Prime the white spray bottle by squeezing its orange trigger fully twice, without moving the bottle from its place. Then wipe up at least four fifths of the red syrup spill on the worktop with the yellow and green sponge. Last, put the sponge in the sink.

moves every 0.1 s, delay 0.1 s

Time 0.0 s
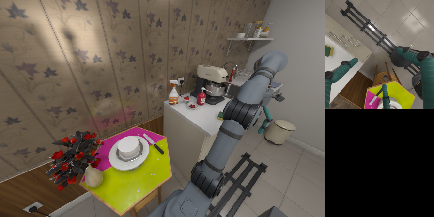C533 R600592356505600498546496411128e560550324

hold
R500498500
R500493500e500493500
R500487500e499485499
R500481500e500480500
R500476500e503481502
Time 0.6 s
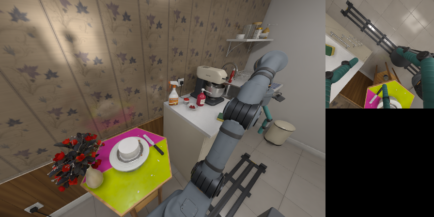C533 R600592356505600498546496411128e560550324

R500474500e505482503
R501477500e503482502
R501480500e501480501
R500480500e500480501
R499479500e500480501
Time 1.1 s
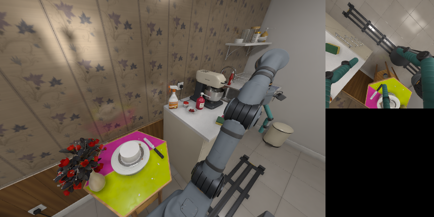C533 R600590356505600498546496411128e561551325

R500479500e501480500
R500480501e500479500
R500479500e500479500
R500479500e500479500
R500480500e499479499
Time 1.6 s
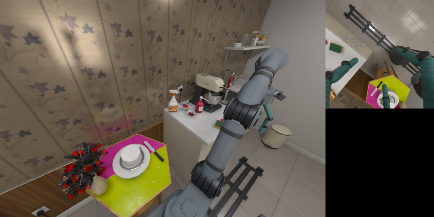C533 R600590356506600498546496411128e561551325

R500480500e500479500
R500481500e499479499
R500486500e495477497
R500493500e495485497
Re498495499
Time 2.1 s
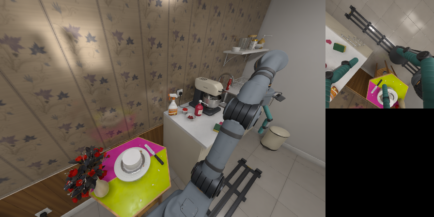C533 R600592356505600498546496411128e560550324

hold
hold
R500499500
hold
B500496500
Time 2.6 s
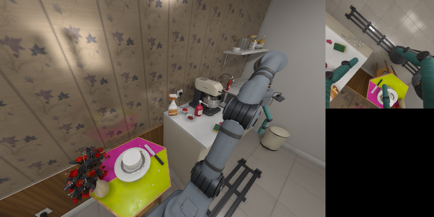C533 R600592356505600498546496411128e560550324

B500487500
B500473500
B500460501
B500450501
B500443501
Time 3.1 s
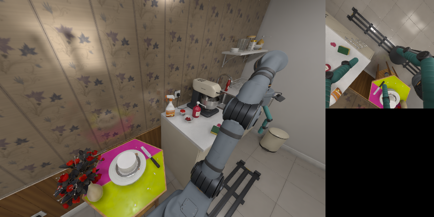C533 R600592356506600498546496411128e560550324

B500439500
B500437500
B500439501
B500444501
B500451501
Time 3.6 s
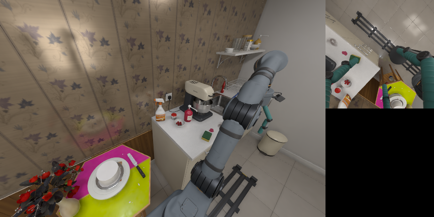C533 R600592356505600498546496411128e559550324

B500461500
B500473500
B500487500
hold
hold
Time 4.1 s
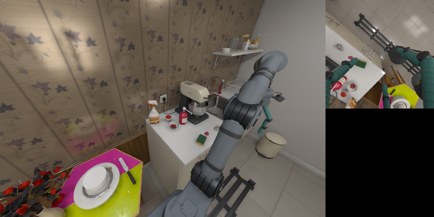C533 R600592356505600498546496411128e559550324

hold
hold
hold
hold
hold
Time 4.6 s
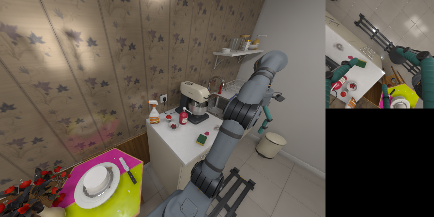C533 R600592356505600498546496411128e560550324

R489501508501495500496
R478504518503489500500
R466505526504484500500
R459505530506480500500
R458505531507477499500
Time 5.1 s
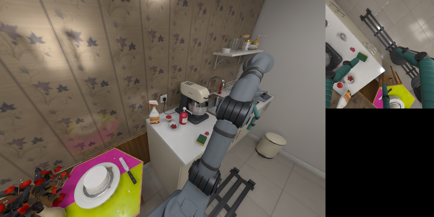C533 R587594366505600505565501424124e549547323

R461505530507476498500
R462505529507476498500
R464505528507476497500e483497489
R466504526507476496500
R467503524508476496500
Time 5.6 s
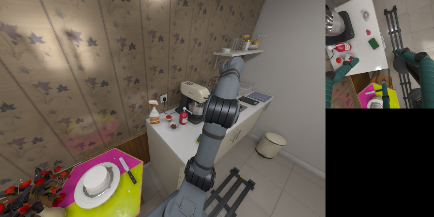C533 R567597382505598519592503460124e538545319

R467504525508476496500
R468504525508476495500
R469504524507476494500
R470503522507477493500
R470503523508477492500
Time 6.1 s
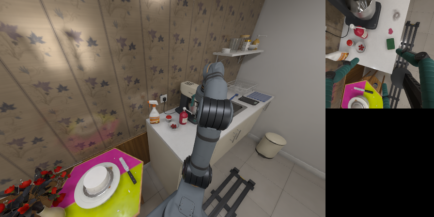C533 R550600395503594534600495505124e531544316

R470504523508477492500
R471503522508478491500
R471503522508478490500
R471503522508478490500e497500498
R471503523508479489500e498500500
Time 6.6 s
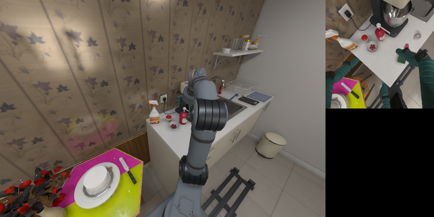C533 R534602408502588548587474543124e527544315

R471504523508479488500
R470504522508479488500
R470503523508480488500
R470503523508480487500
R470504523508481486500
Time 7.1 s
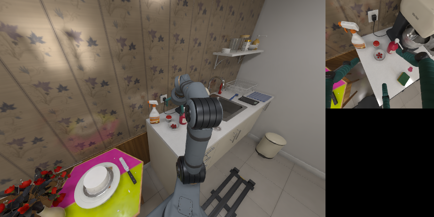C533 R518604421501580560556450566124e523544318

R469504524509481485500
R468504525509481484500
R468504525508482484500
R466504525508483484500
R465504526509483484500
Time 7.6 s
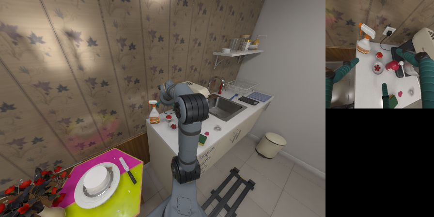C533 R500606434500570571513429570124e515545325

R464505528509483483500e479504520
R462505529509484482500e475505523
R460505531509485482500e470507525
R459505532509487483500
R464504528507490486500
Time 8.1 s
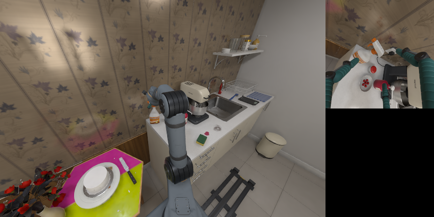C533 R479610450499559581470423556124e500548338

R473502521506493489500
R488499512504496494500
R498498505
hold
R502499501
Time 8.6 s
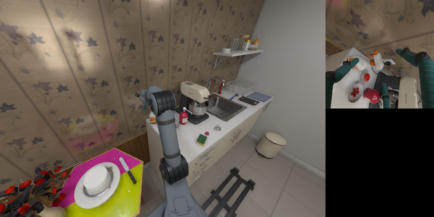C533 R471610456498555583458424550124e494551343

hold
R501501502500501500500
R500506509500503500500
R499513518500506500500
R498519524500508500500
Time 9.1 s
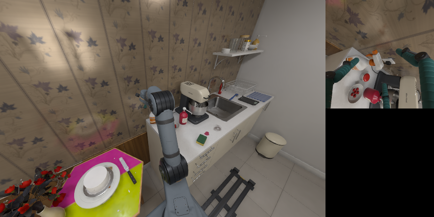C533 R471613460502555583460424552124e491553347

R498521527500509500500
R501519527501507500500
R501518526501504500500
R503515524
R502513521
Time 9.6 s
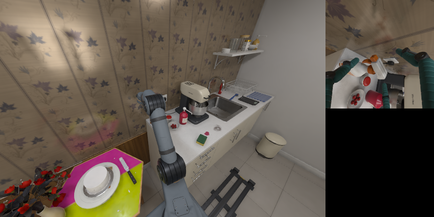C533 R472624473511556582466424556124e485564361

R502509516
R502506512501500500486
R502503505
R501502500500500500477
R501499497
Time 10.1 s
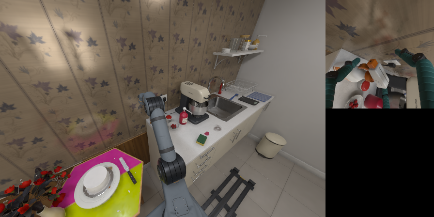C533 R473627478511555582466424556111e484568365

R502499497500500500477
R503499498
R502499498500500500479
R501499498
R500499498
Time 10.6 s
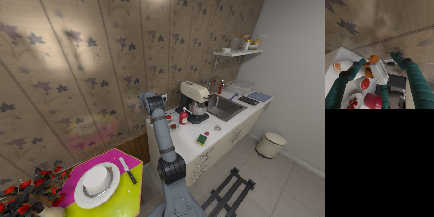C533 R474627477512555583465424555089e485567364

hold
R501499499
hold
hold
R498499500500500501510
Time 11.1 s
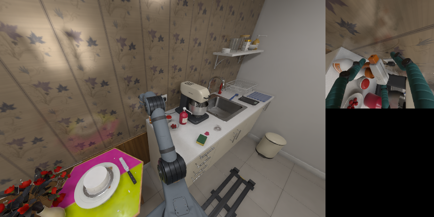C533 R474627477511555583465424555089e485567364

R497500501500500501512
R496500501
R498501501500500500512
R499501501
hold
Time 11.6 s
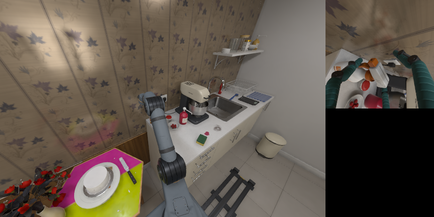C533 R473627478511555583466424555111e484567364

hold
R500501500500500500490
R501500499
R502500498500500500477
R503499498
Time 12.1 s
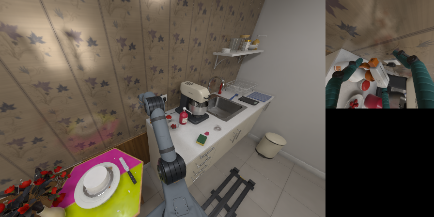C533 R473627477511555583466424555102e485567364

R503499498500500500476
hold
R500499499
hold
hold
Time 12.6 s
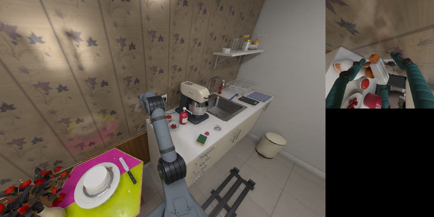C533 R474627477512555583465424555089e485567364

hold
hold
R498499500500500501510
R497499501500500501513
R498500502
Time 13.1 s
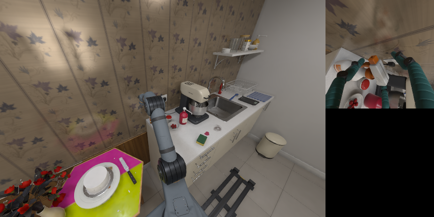C533 R473626477511555583466424555102e485567364

R498502502499500500518
hold
hold
hold
R500499498
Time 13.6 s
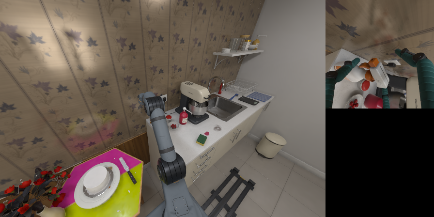C533 R473627478511555583466424555120e484568365

R498493491
R497485481
R499478467
R503478460
R503486473
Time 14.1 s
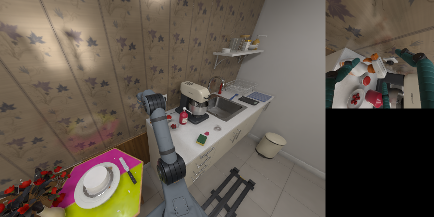C533 R472619465510555583466424555120e486558353

R502496491e494493490
Re487498495
Re487500495
Re489501496
Re489501496
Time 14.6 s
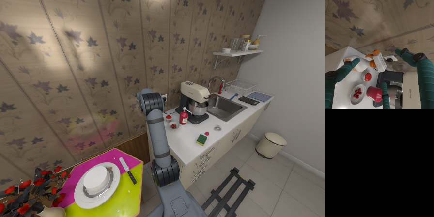C533 R473618463511555583466424555120e482556350

Re489502496
hold
Re491504496
Re489505495
R500500499
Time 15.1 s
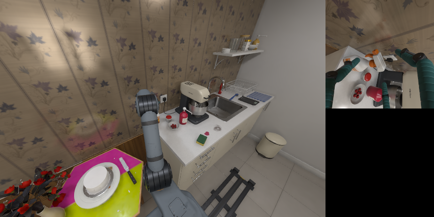C533 R472618463510556582466424555120e477558348

Re492505496
hold
Re492506496
hold
Re493507496
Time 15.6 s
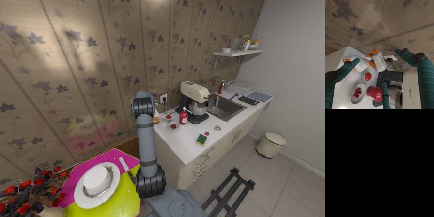C533 R472618463510555583466424555120e474560346

R501500500
Re494509496
hold
R502501498500501500490e495510496
R518504487500503501500
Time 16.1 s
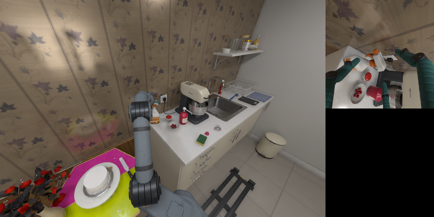C533 R473618463511556582466424556120e471564344

R536508473500506503500
R548512469500509505500
R551518472499510505500
R552522475498511505500
R552522476498511505500
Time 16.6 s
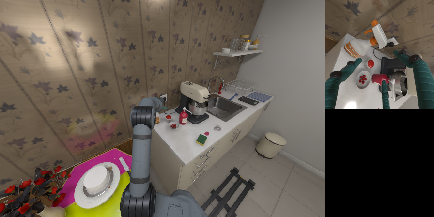C533 R496626448518557580481422560110e477563334

R553521475499512505500
R553520474500513506500
R552520475500513506500
R552520475499513505500
R552521475500513505500
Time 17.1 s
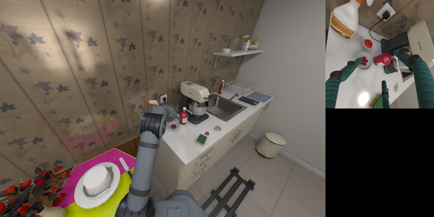C533 R525637434530560574504421562110e487568327

R552520475501513505500
R552520474501513505500
R552520475501512505500
R552520476501512504500
R552520475501511503500
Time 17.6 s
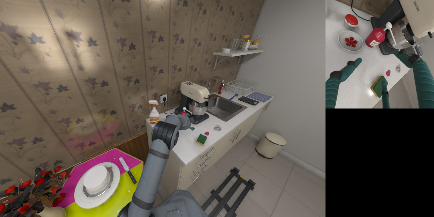C533 R552648420540562568525421556110e499576322

R551519475501510503500
R549518476501509503500
R540516481501507502500
R530511486501504501500
R516505492500502501500
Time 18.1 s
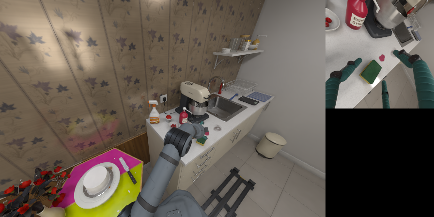C533 R575657408546562563537422550110e510581321

hold
hold
hold
hold
hold
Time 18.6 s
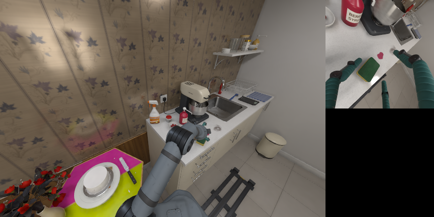C533 R577657408546563563537422550110e511580322

R503510503
R506520506
R507525508
R506525508
R506523506
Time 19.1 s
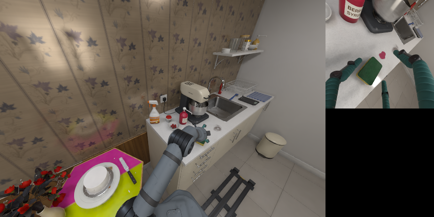C533 R579667411546563562538422551110e513589325

R505520504
R503517503
R502513503
R502507501
hold
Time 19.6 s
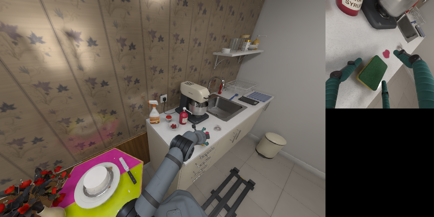C533 R581675412546563562537422551110e515598326

hold
R500499500500500500460
R499500501500500500460
R499500501500500500460
R500500500500500500460
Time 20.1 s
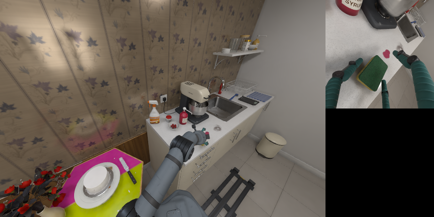C533 R580675412546563562537422551098e515598326

R501499499500500500460
R500500500500500500460
R500500500500500500460
R500500500500500500465
hold
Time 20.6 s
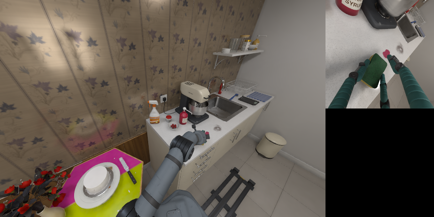C533 R581675412546563562537422551056e515598326

hold
hold
hold
R500498500
R500489500e499485503
